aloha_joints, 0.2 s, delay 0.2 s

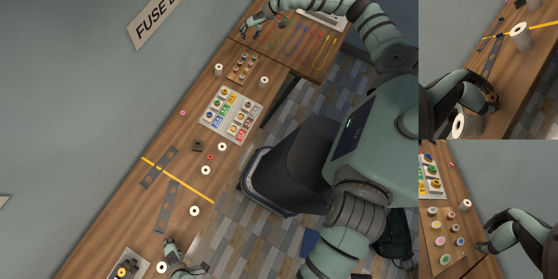R joints 52 70 -37 96 97 -70 24, 561 -300 151, 0 0 -100, 88 48 0, 31, tips 13 17 105, 18 61 105, 3 61 106. L joints -9 69 13 80 113 -64 -27, 384 590 24, 0 0 -100, -95 31 0, 29, tips 12 -19 104, 18 -60 105, 4 -60 105. Torso joints 250. Base. Camera 370 397 860, 14 -27 -95, -86 -51 2
[-0.154, 1.198, 0.233, 1.396, 1.978, -1.121, -0.472, 0.36, 0.012, -0.019, 0.104, 0.018, -0.060, 0.105, 0.004, -0.060, 0.105, 0.901, 1.222, -0.650, 1.678, 1.692, -1.224, 0.420, 0.39, 0.013, 0.017, 0.105, 0.018, 0.061, 0.105, 0.003, 0.061, 0.106, 0.250, 0.000, 0.000, 0.000]

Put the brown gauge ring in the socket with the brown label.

[-0.150, 1.191, 0.229, 1.391, 1.973, -1.118, -0.478, 0.19, 0.013, -0.025, 0.104, 0.018, -0.052, 0.105, 0.004, -0.052, 0.105, 0.901, 1.222, -0.650, 1.679, 1.693, -1.224, 0.420, 0.39, 0.013, 0.017, 0.105, 0.018, 0.061, 0.105, 0.003, 0.061, 0.106, 0.250, 0.000, 0.000, 0.000]
